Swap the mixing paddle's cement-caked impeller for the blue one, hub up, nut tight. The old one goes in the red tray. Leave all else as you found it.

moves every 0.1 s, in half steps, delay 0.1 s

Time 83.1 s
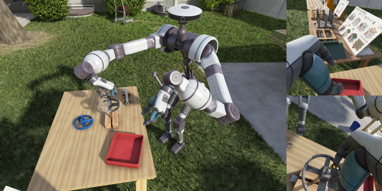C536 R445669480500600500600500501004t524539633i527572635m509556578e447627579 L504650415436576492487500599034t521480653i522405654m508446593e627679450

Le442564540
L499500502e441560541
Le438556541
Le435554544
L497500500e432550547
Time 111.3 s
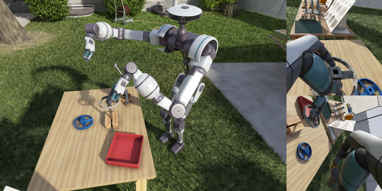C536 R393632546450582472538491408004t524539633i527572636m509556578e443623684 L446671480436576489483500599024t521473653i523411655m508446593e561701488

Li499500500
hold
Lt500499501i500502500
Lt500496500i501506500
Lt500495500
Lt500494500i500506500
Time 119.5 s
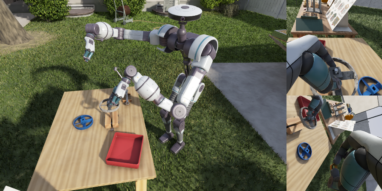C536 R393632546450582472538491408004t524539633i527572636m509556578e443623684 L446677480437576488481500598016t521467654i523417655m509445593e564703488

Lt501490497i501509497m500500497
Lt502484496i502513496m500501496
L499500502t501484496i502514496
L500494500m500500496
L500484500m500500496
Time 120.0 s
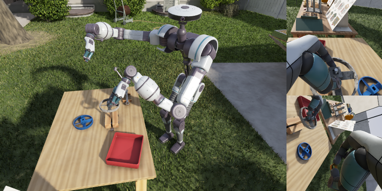C536 R393632546450582472538491408004t524539633i527572636m509556578e443623684 L446677480437576488481500598013t521466653i523419655m509446588e564703488

L500474500m500500496
L500464500m500500496
L502468501
L504480501t503489498m500500496
L501504498t501496500i500504500m500500497
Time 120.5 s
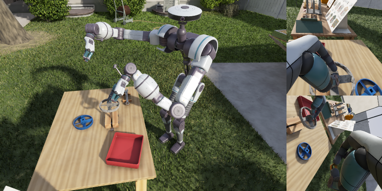C536 R394632546450582472538491408004t524539633i527572636m509556578e443623685 L446671480436576488481500598000t522453650i525432651m509446583e561701488

Lt500497500i500503500m500499497
L498506499t499509503i498490504m500500512
Li499493503
Li499496503
Li500502501
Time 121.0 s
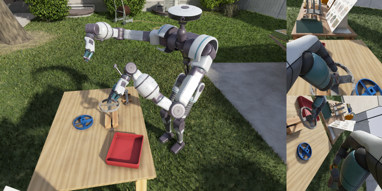C536 R393632546450582472538491408004t524539633i527572636m509556578e443623684 L446672480437576488481500598003t521459652i524426655m509446591e561701488

Li500504500
Li501506500
Li501506500
Li501506500
Lt501495499i501505498m500500499
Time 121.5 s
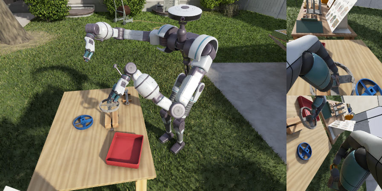C536 R393632546450582472538491408004t524539633i527572636m509556578e443623684 L446672480437576488481500598002t521461653i525432656m509446593e561701488

Lt501489498i502510496m500500496
Lt501485496i502512495
L499500502498504499500t500492497i501507496e502494489
L499500502497512495500t499506500i498491500m500500501
L500498497494522489500t499518502i496476502m500500503
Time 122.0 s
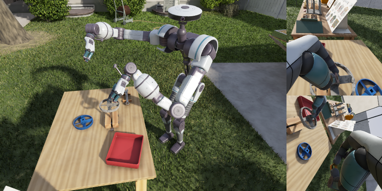C536 R393632546450582472538491408004t524539633i527572636m509556578e443623684 L446672480437577488483501599000t522453651i526437653m509446589e562701486

L498494496491534486500t499521502i496473502m500500504
L500490494488542484500i497477501
L498488496489544482500i499491500e526470451
L500488497487546481500t501502500e525466450
L497488497487548481500e524464452
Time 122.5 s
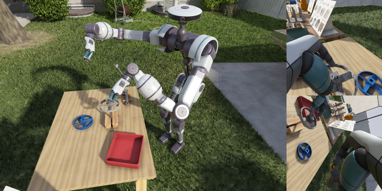C536 R394632546450582472538491408004t524539633i527572636m509556578e443623685 L446670480446584499514510598027t521474653i522409655m509446593e567694476

L497492500487548481500e521468455
L496488499489546482500e517464456
L496490499489546482500
L497488497489548482500
L497490497487548481500
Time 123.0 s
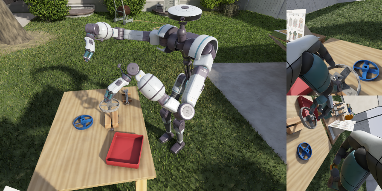C536 R393632546450582472538491408004t524539633i527572636m509556578e443623684 L445668480463592507553515583027t522474653i522409655m509446593e571686466

L496490499487548481500
L493494499489546482500
L494494498489546482500
L493496499489546482500
L493494499487548481500e491454477
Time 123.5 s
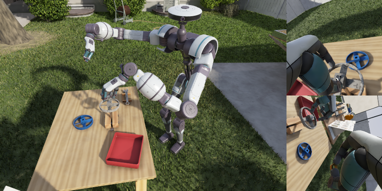C536 R393632546450582472538491408004t524539633i527572636m509556578e443623684 L445667479484598507586511551027t522474653i522409655m509446593e570676459

L494498500487546481500
L496500499489544482500
L494502500492536485500
L496500499495526490500
L496500499497514495500
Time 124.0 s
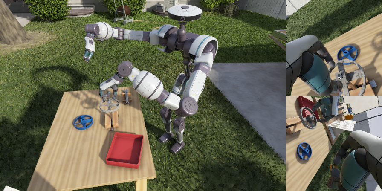C536 R393632546450582472538491408004t524539633i527572636m509556578e443623684 L444667479499600501598501520027t522474653i522409655m509446593e567667456

L498500499
hold
hold
hold
L500514500500502500500
L499526502
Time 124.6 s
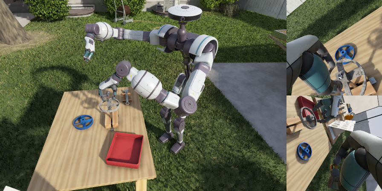C536 R393632546450582472538491408004t524539633i527572636m509556578e443623684 L444667479500600500599500516027t522474653i522409655m509446593e567667456

L500540500500502500500
L500540500
L500538500
L500528500
L500516500
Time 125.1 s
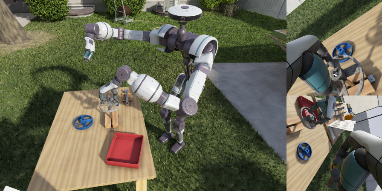C536 R393632546450582472538491408004t524539633i527572636m509556578e443623684 L444676479500600500599500515027t522474653i522409655m509446593e569671457

hold
hold
Li500501500
hold
L500506500501504498500
L500504500501510498500
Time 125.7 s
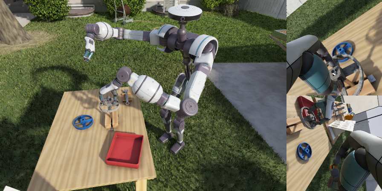C536 R394632546450582472538491408004t524539633i527572636m509556578e443623684 L444677479499600500599501514026t522474653i522409655m509446593e570672457

L500502500501510498500
hold
hold
Lt500499500i500502500
Lt500496500i501505500
hold
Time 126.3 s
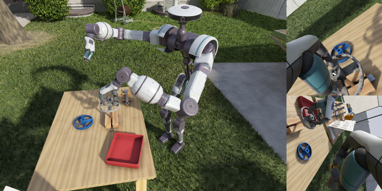C536 R393632546450582472538491408004t524539633i527572636m509556578e443623684 L444677479500600500599500510025t522473653i522410655m509446593e570672457

Lt500496500i501505500
Lt499497500i500505500
Lt499497500i500505500
Lt500497500i500505500
Lt500502500i500505500
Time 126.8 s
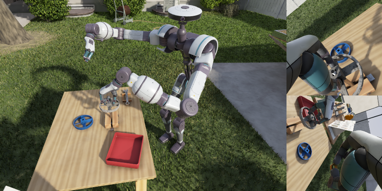C536 R393632546450582472538491408004t524539633i527572636m509556578e443623684 L444677479500600500600500510017t521469653i523417655m509446593e570672457

Lt500502500i500503500
Lt500491499i501509498m500500498
Lt502481496i503518495m500501496
Lt502474493i504525491
Lt502478494i504522493m500500496
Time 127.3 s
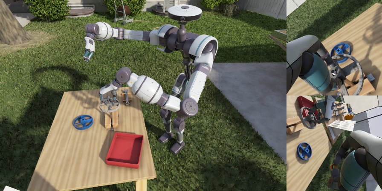C536 R393632546450582472538491408004t524539633i527572636m509556578e443623684 L444677479500600500600500510013t521467653i523420655m509446590e570672457

Lt501485496i502516495m500500496
Lt501491498i502510497m500500496
Lt501489498i502511497m500500496
Lt501490498i502510497m500500496
Lm500500496
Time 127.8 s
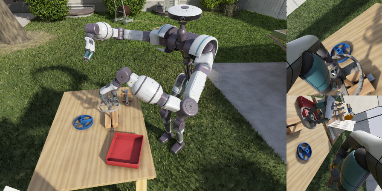C536 R393632546450582472538491408004t524539633i527572636m509556578e443623684 L444677479500600500599500510014t522468653i524420655m509446583e570672457

L500500500m500500496
L500496500m500499497
L500492500
L500490500
L500488500t501487497i502513496m500499499
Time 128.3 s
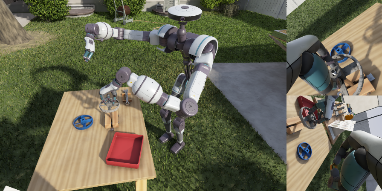C536 R393632546450582472538491408004t524539633i527572636m509556578e443623684 L444677479500600500599500510015t522468653i524420655m509445580e569671457

Lt501485496i502516495
Lt501482495i502518494
Lt501479494i502520493
Lt502477493i504522492
L500492500t502476493i504523492
L500498500
Rt501509495 L502502501
L502502501
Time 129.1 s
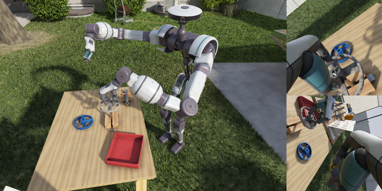C536 R393632546450582472538491408004t524539633i527572636m509556578e443623684 L444677479500600500599500510014t522467653i524421654m509444579e570671457

hold
L500502500
Lt502479494i503520494
Lt501486496i502513496m500500499
Lt500490498i501509498
hold
L500504500
hold
Lt501487497i502513497
Lt501484496i502515496
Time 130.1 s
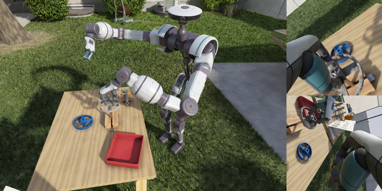C536 R394632546450582472538491408004t524539633i527572636m509556578e443623684 L444677479500600500599500510016t521468653i523420655m509444578e570672457

Lt502482495i503518495
Lt502479495i503520494
Lt501490498i502510498
Lt500501500i500499500
hold
Lt500501500
Lt500501500i500499500
Lt500501500
Lt500504500i499496500
Lt500504500i499495500
Lt500502500
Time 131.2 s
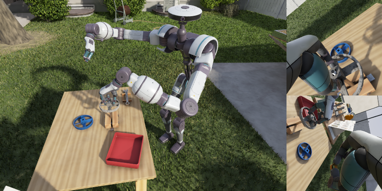C536 R393632546450582472538491408004t524539633i527572636m509556578e443623684 L444677479500600500600500510022t521473653i523416654m509444578e570672457

Li499496500
L500502500500504500500t500499500
L500502500500508500500
L498502499500512500500
L498504499500518500500
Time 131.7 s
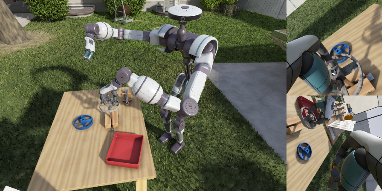C536 R393632546450582472538491408004t524539633i527572636m509556578e443623684 L444677479500600500600500505023t521472653i522413654m509444578e570672457

L499504502500520500500
L500504500500516500500e502492494
L500502500500508500500i500501500
L500500500500504500500
hold
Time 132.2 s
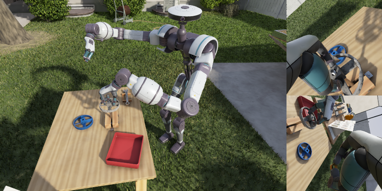C536 R393632546450582472538491408004t524539633i527572636m509556578e443623684 L444678479500600500600500494023t521472653i522413654m509444578e570670456

Li500501500
hold
Li500501500
hold
Li500501500
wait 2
Lt500497500i500502500m500501515
Lt500495500i500504500
hold
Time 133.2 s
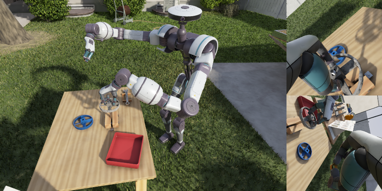C536 R393632546450582472538491408004t524539633i527572636m509556578e443623684 L444678479500600500600500494018t521470653i523416655m509446589e570670456

Lt500501500i500504500
Li500501500
L500500500t501487497i502511497m500500498
Lt503474493i504523492m500501496
Lt504465488i506532487
Lt503466489m500500496
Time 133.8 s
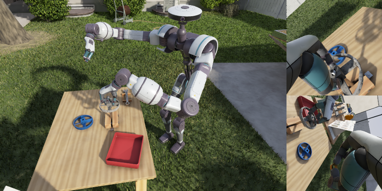C536 R393632546450582472538491408004t524539633i527572636m509556578e443623684 L444678479500600500600500494014t522468653i524420654m509446589e570670456

Lm500500496
Lm500500496
Lm500500496
hold
Lt504467489m500500496
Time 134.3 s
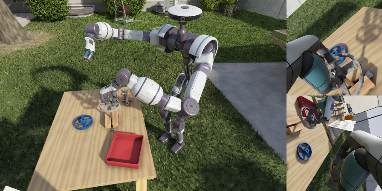C536 R393632546450582472538491408004t524539633i527572636m509556578e443623684 L444678479499600500600501494013t521467653i527420654m509446584e571671456

L499498502501496498500
L499496502501490498500t505467489m500500497
L499494502500486500500m500499498
L500492503500484500500
L500486500500488500500
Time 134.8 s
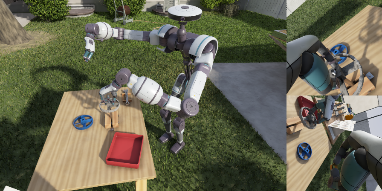C536 R393632546450582472538491408004t524539633i527572636m509556578e443623684 L444678479500600500600500505013t519467653i528421654m509445580e570671456

L500480500
L500472500498498499500t509467489m500499499
L500466500t505467489
L500466503
hold
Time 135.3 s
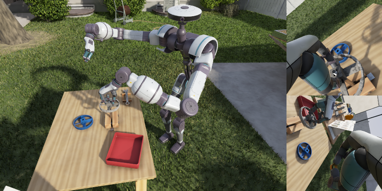C536 R393632545450582472538491408004t524539633i527572636m509556578e443623684 L444676479501600500600499506014t521467653i528421654m509444579e569670456

hold
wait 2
L502484501
L502492501
L500498500
L500502500
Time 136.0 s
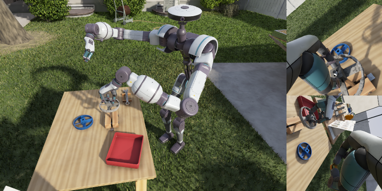C536 R393632546450582472538491408004t524539633i527572636m509556578e443623684 L444676479500600500600500506014t521467653i528421654m509444579e570670456

hold
hold
Lt503475492i500524491
Lt501491498i499508498
Lt500501500i501500500
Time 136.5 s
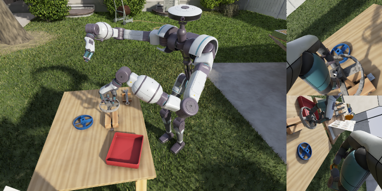C536 R393633546450582472538491408004t524539633i527572636m509556578e443623684 L444676479500600500600500506015t520468653i527421654m509444579e569670456

Li501499500
Lt501500500i501499500
Li500499500
Lt500502500i500497500
Lt500506500i498492500m500501504
Lt501510499i496488500m500502508
Lt500507500i495491500m500502509
Lt500503500m500501509
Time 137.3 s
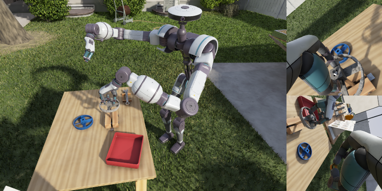C536 R393633546450582472538491408004t524539633i527572636m509556578e443623684 L444676479500600500600500506029t521477653i525409655m509446584e569670456

L500500500i498499500
L500498500t500499500i499500500m499499504
L500484500500504500500
L500470500500510500500i499500500
L500466500502524501500m500500501
